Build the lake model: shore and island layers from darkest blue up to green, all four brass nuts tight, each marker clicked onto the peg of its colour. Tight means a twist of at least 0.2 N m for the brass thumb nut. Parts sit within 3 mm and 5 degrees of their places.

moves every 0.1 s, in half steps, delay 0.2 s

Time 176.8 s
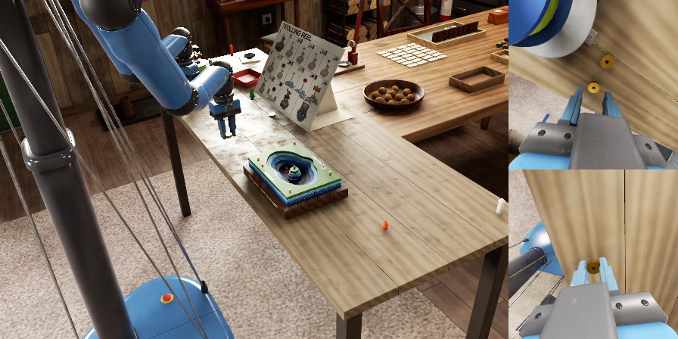C533 R466698607500600501586500551025e442631531 L420696693500600500574500432039e393636618

R565472424498468499500
R565474424498468499500
R568474423500470500500
R568474423500470500500
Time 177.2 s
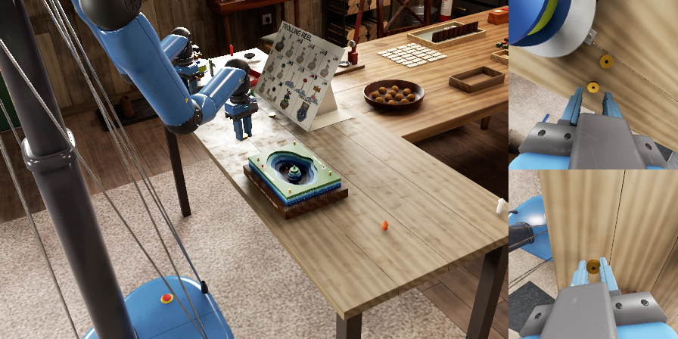C533 R479692593500600500573500569025e444636519 L421696693500600500574500432039e393636618

R567474425498468499500
R567476425498468499500
R568476423498470499500
R568478423498470499500
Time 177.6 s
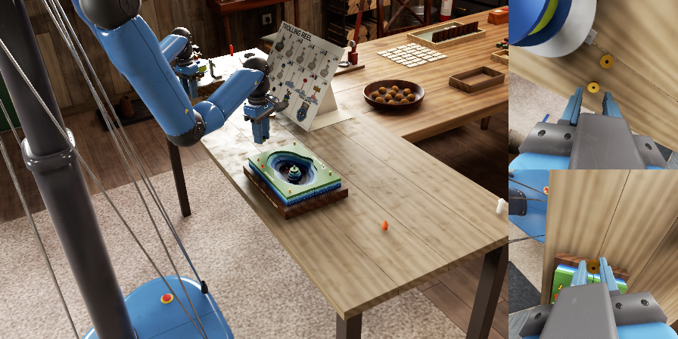C533 R496686574500600501552499585025e447638512 L420696693500600500574500432039e393636618

R567480425500468500500
R568484423500468500500
R568486423498470499500
R568488423498470499500
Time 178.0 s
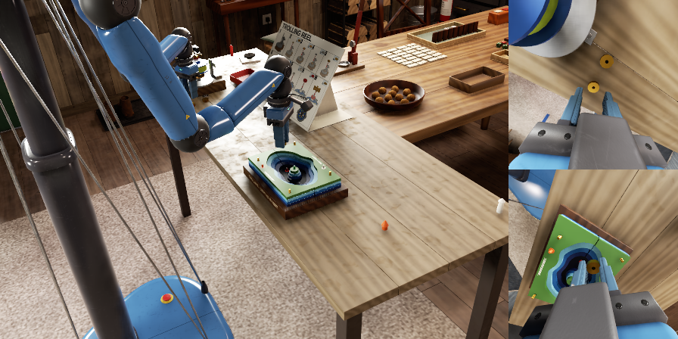C533 R509682559500600501533499594025e451638506 L420696693500600500574500432039e393636618

R568490423498468499500
R568496423498468499500
R565500428500472500500
R549506444500478500500
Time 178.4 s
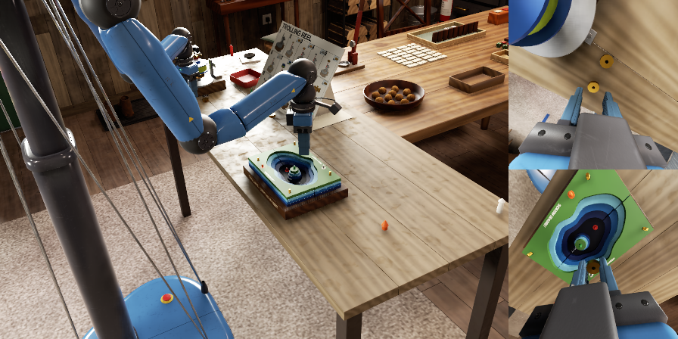C533 R526680540500600500506500600025e457637503 L420696693500600500574500432039e393636618

R532512464498486499500
R515512481498494499500
R503508495
hold
